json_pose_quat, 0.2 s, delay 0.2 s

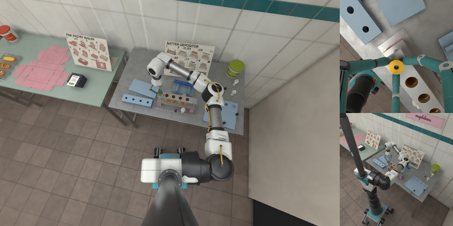R 561 78 185, 0 -1 -100, 20 -98 1, 27, tips 0 -20 199, 17 10 199, -17 9 199. Base. Head 0 69. Camera 38 -5 1095, 36 0 -93, 0 -100 0
{"arm": {"position": [0.561, 0.078, 0.185], "rotation": [0.003, 0.995, 0.101, -0.002], "gripper": 0.027, "thumb": [0.000, -0.020, 0.199], "index": [0.017, 0.010, 0.199], "middle": [-0.017, 0.009, 0.199]}, "base": [0.000, 0.000, 0.000], "head": [0.000, 1.198]}

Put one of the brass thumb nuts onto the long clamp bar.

{"arm": {"position": [0.560, 0.079, 0.185], "rotation": [0.001, 0.849, 0.529, -0.001], "gripper": 0.038, "thumb": [0.000, -0.024, 0.199], "index": [0.022, 0.013, 0.199], "middle": [-0.023, 0.013, 0.199]}}
